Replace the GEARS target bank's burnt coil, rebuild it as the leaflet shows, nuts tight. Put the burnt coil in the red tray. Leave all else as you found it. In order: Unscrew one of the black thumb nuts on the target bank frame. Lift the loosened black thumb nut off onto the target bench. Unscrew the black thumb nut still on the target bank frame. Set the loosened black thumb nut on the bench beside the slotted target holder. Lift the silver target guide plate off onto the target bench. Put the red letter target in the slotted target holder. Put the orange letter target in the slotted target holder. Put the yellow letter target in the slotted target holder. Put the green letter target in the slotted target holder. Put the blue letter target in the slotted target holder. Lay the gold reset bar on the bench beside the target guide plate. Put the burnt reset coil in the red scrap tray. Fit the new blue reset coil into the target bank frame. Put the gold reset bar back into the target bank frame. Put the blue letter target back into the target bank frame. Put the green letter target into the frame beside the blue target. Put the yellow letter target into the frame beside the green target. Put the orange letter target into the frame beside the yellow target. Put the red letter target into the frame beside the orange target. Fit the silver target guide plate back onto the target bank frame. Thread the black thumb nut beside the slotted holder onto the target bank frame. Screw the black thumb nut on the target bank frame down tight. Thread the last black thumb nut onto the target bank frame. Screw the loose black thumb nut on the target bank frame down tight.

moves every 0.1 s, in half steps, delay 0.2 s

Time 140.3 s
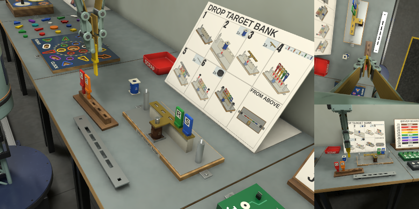C533 R463579429502600499418501442004e394406467

hold
hold
hold
hold
R500518500
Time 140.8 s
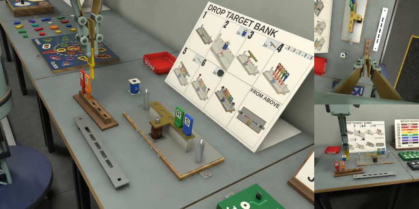C533 R462582429500600500419500442004e395407466

R500540500
R502564499
R500572500
R500568500
R498556501
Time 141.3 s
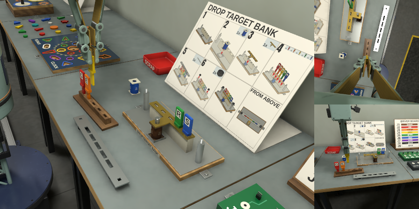C533 R462589429499600500419500442004e400410463

R498540501
R500532500
R500530500
R500530500
R500520500
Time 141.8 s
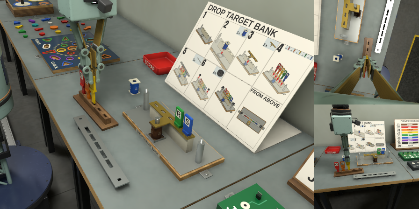C533 R462602429500600500419500442004e410416458

R500506500
hold
hold
R500500500500500500520
hold
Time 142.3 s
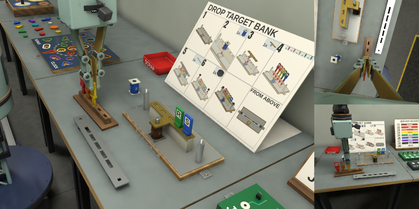C533 R462607429500600500419500442004e413418456

hold
hold
hold
hold
R500484500
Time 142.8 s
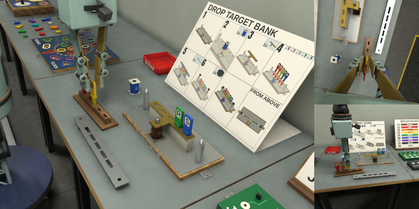C533 R462607429500600500419500442026e413418456

R500456500
R509440495
R529446485
R555464468
R578472455500502500500
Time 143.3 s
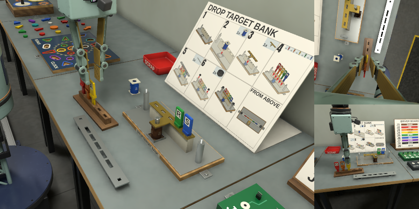C533 R462599429500600500419500442026e408414459

R592480447500504500500
R599486442500504500500
R601490440499504498500
R601494442499504498500
R599498442499504496500
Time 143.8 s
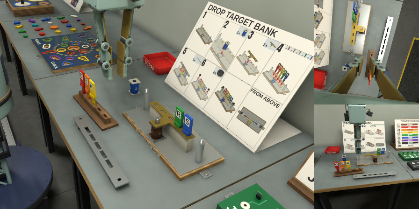C533 R481592418499600500417499444026e414419456

R599504442497504497500
R596506443497504497500
R594512446
R581520452498502494500
R562528462498502494500
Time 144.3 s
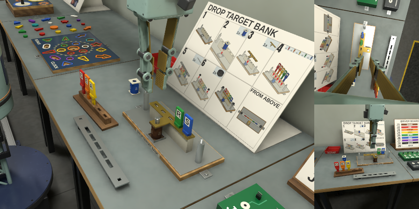C533 R506591403498600501416499446026e428432447

R539536478
R518548490
R503548497
R498538501
R500522500
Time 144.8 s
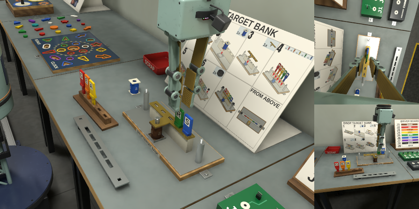C533 R520598396499600501415500447026e438444441

hold
hold
hold
hold
R500500500500500500474
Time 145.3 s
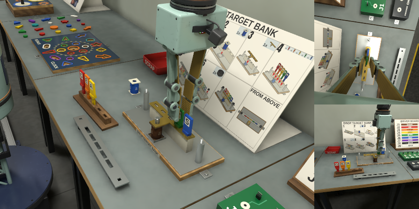C533 R520604395500600500415500447026e440445440

hold
R500500500
hold
hold
hold
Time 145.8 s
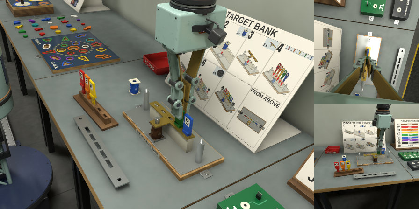C533 R520604395500600500415500447005e440445441

R500490500
R500468500
R498446501
R498432501
R491434505
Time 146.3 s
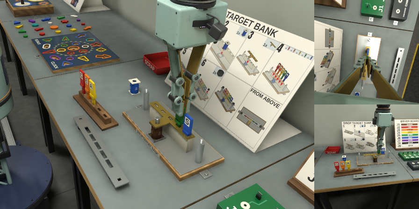C533 R520600395501600500415501447004e439444441

R476446511501500502500
R453456523
R429462534501498502500
R415464543501496502500
R408470547
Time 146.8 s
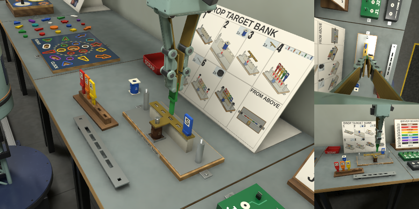C533 R513586399501600500415501447004e430434446

R408476547501496504500
R406480548
R406482548504496505500
R405486546504496505500
R409494545504496505500
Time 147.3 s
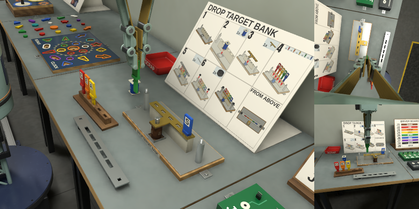C533 R490579411502600499417501445004e412418455

R415500543501496504500
R431508536
R451518525
R472522513
R489518505
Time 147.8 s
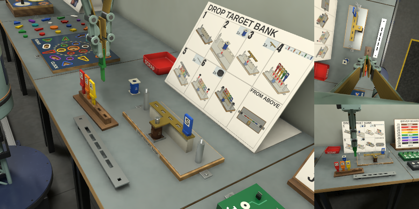C533 R469578421502600499418501442004e398409463

R498510501
hold
hold
hold
R500518500
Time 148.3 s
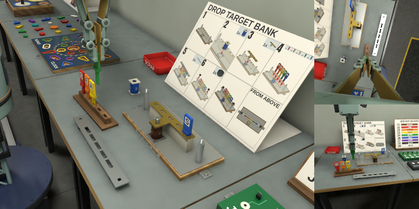C533 R467582422500600500418500442004e399409462

R500540500
R500564500
R500572500
R500568500
R500554500
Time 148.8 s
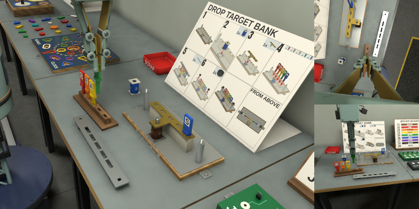C533 R467591422500600500418500442004e403412460

R498540501
R500532500
R500530500
R500530500
R500522500
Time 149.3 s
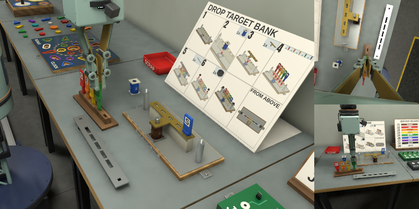C533 R467603422500600500418500442004e412418454

hold
hold
R500502500500500500520
hold
hold
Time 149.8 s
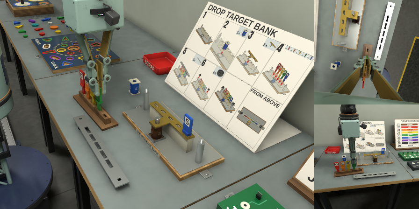C533 R467606422500600500418500442004e415420453

hold
hold
hold
R500494500
R500470500
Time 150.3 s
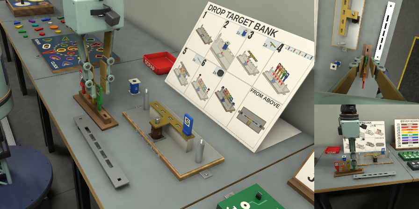C533 R467607422500600500418500442026e415421453

R504446499
R520440490
R539454478
R565470461501502502500
R585476449
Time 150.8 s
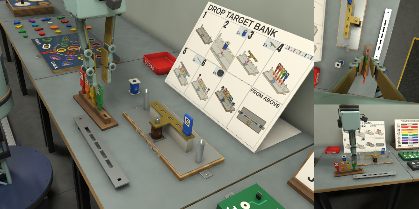C533 R469597421501600499418500442026e410417456

R598482443500504500500
R599488440
R599492440499504498500
R599498440499504498500
R599500442499504496500
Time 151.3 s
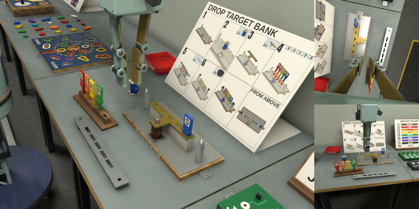C533 R491591408499600500417499444026e418423451

R599504442
R596510443497504497500
R587516448497504497500
R571524459
R549532470
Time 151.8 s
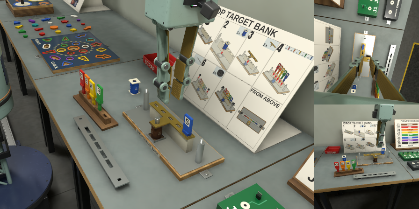C533 R516591393498600501415499447026e432438442

R526544484
R511550495
R502544499
R500530500
R498514501
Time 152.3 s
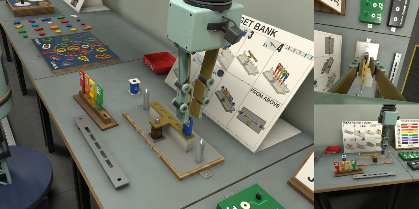C533 R525601388499600501415499447026e442449437

hold
R500500500
hold
R500502500500500500474
hold
R500500500
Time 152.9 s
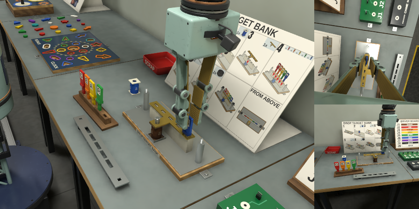C533 R525604388500600500415500447026e442450437

hold
hold
hold
R500496500
R500478500
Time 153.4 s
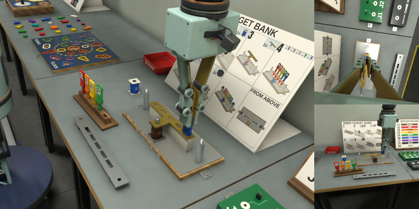C533 R525604388500600500415500447004e442450437

R500458500
R500440500
R498434501
R484438509
R466448519
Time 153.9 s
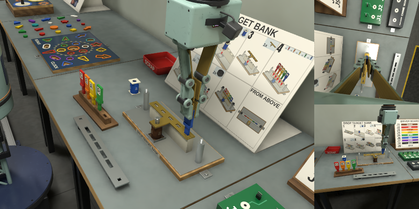C533 R525596388500600500415500447004e440446438

R440460531500498500500
R420462539
R409468545502496501500
R408472547503496503500
R408478549504496505500
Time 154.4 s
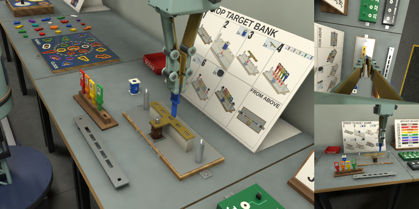C533 R514584394502600499415501447004e428433445

R408480549502496506500
R406486548502496506500
R406492548503496503500
R413498543503496503500
R424504538
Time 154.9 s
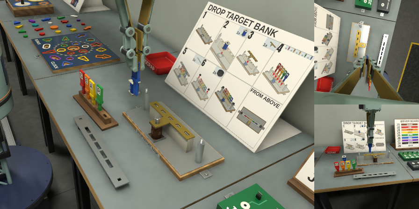C533 R490578406502600499417501444004e411418454

R442512530
R462520520
R482520510
R494514502
hold
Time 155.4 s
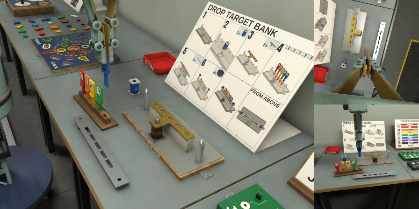C533 R472580415501600499418501442004e401411459

hold
hold
hold
R500520500
R500542500
R502566499
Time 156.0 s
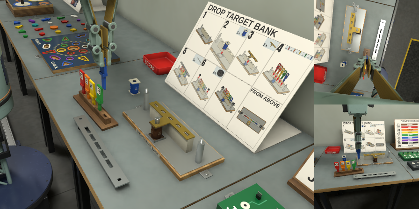C533 R472581415500600500418500442004e402412458

R500572500
R500568500
R500556500
R500540500
R500532500
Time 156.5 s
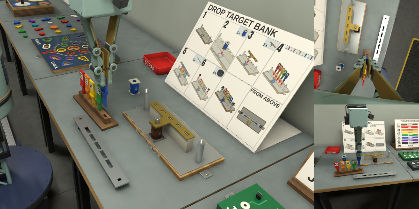C533 R472596415500600501418500442004e411418453

R498530501
R500532500
R500522500
hold
hold
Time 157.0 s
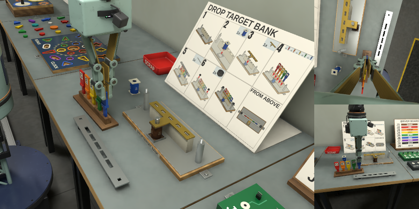C533 R472606415500600500418500442004e416423449

hold
hold
hold
hold
R500500500500500500520
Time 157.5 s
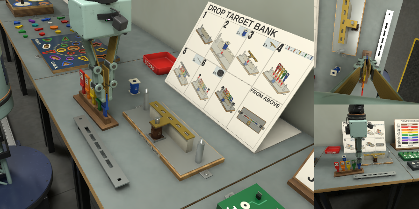C533 R472607415500600500418500442004e417423449

hold
hold
hold
R500496500
R500472500
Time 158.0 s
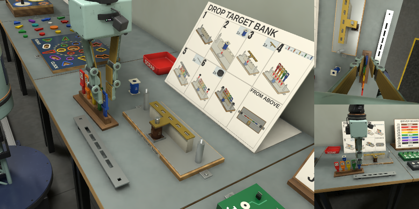C533 R472607415500600500418500442026e417423449

R504446499500504500500
R518446490500516500500
R536468481500534500500
R551488474500554500500
R553494475500568500500
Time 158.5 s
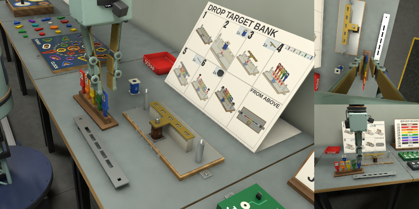C533 R473598414501600500416500446026e412420452

R555498475500574500500
R554504473500576500500
R553504473499576498500
R553506473499578498500
R553508475498576499500
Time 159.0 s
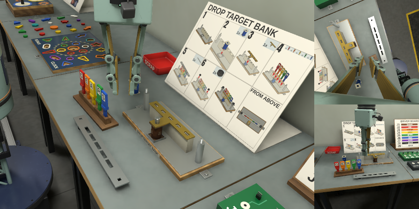C533 R486596408499600500400499501026e419425449

R551512476498576499500
R551516476498574499500
R547518475499570496500
R544528478499558496500
R535536483499542496500
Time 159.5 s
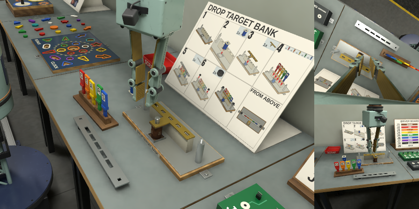C533 R500599401499600500423499564026e428433445

R522548489499522498500
R507550496
R500536500
hold
hold
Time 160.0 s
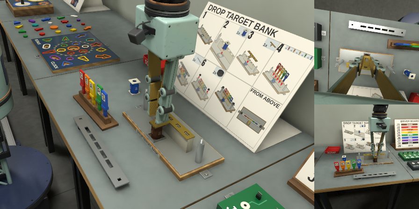C533 R507609397499600501448499585026e435441440

R500498500498500499500
hold
hold
R500500500500500500474
hold
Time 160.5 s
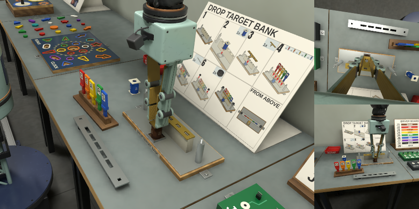C533 R507610398500600499448500585026e436442440

hold
hold
hold
hold
R500498500
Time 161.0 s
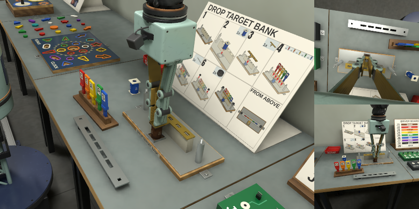C533 R507610398500600499448500585012e436442440

R500482500
R500464500
R500446500
R499442498
R493454492498500507500
R485472484493500512500
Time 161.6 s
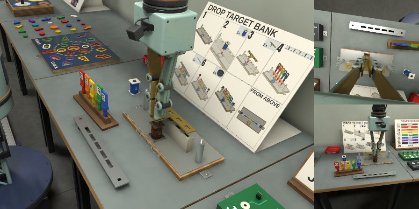C533 R507604398500600499448501585012e433438442

R478492477488500522500
R473500475484500528500
R473508473480500531500
R472512471479500534500
R472512471477500534500
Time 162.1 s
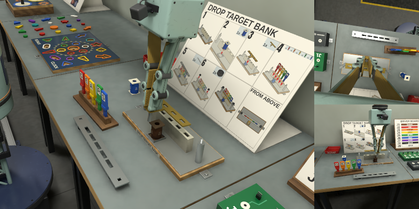C533 R503597394488599493448500585012e434438444

R474516470477500534500
R477518474478498532500
R479520479480498529500
R482524482484500524500
R485526486489500518500
